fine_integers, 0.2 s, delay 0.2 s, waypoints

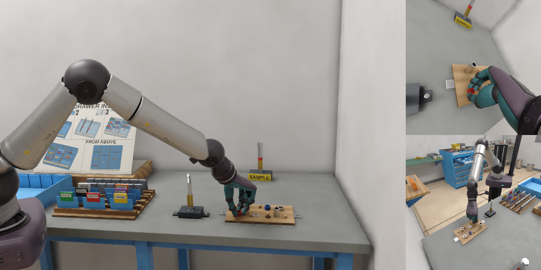R 686 -54 26, 0 0 -100, 95 33 0, 9, tips 15 36 124, 24 59 125, 6 60 126, -10 40 59, -21 40 53. Base. Camera 247 -913 473, 36 91 -21, 93 -37 -4
68554,-5430,2588,18212,25562,43,914,1543,3567,12374,2382,5941,12466,633,6020,12577,-967,4036,5874,-2127,4011,5337,0,0,0

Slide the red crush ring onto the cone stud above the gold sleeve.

67777,-4813,5204,18339,25540,3,0,1543,4467,12074,2282,5641,12366,633,5420,12277,-973,4116,5731,-2114,4076,5202,9,21,0
